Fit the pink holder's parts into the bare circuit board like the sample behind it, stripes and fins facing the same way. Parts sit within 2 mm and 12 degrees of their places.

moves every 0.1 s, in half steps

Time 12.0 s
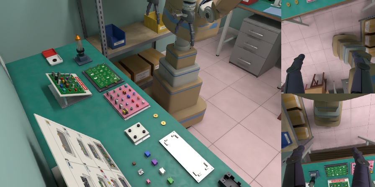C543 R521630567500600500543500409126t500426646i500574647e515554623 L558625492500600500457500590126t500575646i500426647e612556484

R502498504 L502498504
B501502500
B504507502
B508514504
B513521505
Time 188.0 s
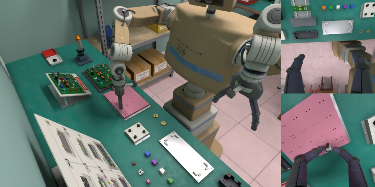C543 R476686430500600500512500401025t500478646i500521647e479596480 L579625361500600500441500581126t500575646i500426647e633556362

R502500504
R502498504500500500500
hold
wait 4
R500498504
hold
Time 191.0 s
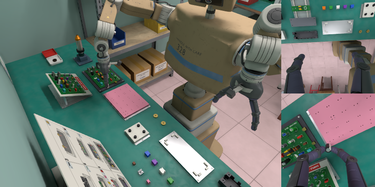C543 R456676459500600500512500401013t500485646i500514646e468585508 L579625361500600500441500581126t500575646i500426647e633556362

R427498607
R427498607
R429500607
R438504593
R452512571
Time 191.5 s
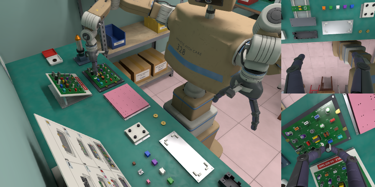C543 R437676487500600500512500401013t500485646i500514646e465588529 L579625361500600500441500581126t500575646i500426647e633556362

R469518546
R485524525
R495524509
R502520504
R503510501
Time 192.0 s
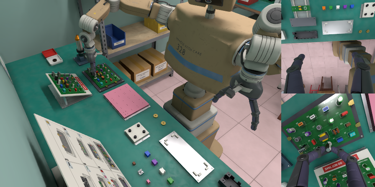C543 R432683493500600500512500401013t500485646i500514646e464592532 L579625361500600500441500581126t500575646i500426647e633556362

hold
R502498499
hold
R503498501
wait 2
R504498498
hold
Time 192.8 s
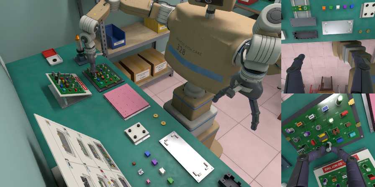C543 R432684493500600500512500401013t500485646i500514646e464592531 L579625361500600500441500581126t500575646i500426647e633556362

hold
hold
R503498501
R503502501
R503506501
R503506501
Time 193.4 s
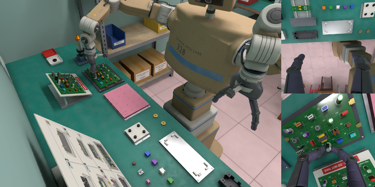C543 R432685493500600500512500401013t500485646i500514646e464593531 L579625361500600500441500581126t500575646i500426647e633556362

R503504501
R503504501e497514499
Re496518497
R501500502
hold
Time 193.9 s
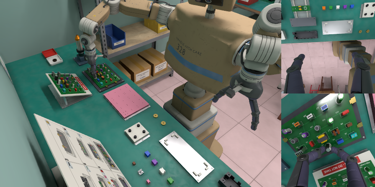C543 R432686493500600500512500401013t500485646i500514646e464595532 L579625361500600500441500581126t500575646i500426647e633556362

hold
R503498501
Rt500505498i500493497
Rt500501500i500499500
Rt500498500i500502500
Rt500496500i500504500
Rt500496500i500504500
Ri500503500
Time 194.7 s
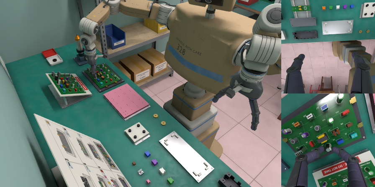C543 R432686493500600500512500401020t500481646i500518647e464595532 L579625361500600500441500581126t500575646i500426647e633556362

hold
Rt500499500
R503492501
R503482501
R503464501
R503446501
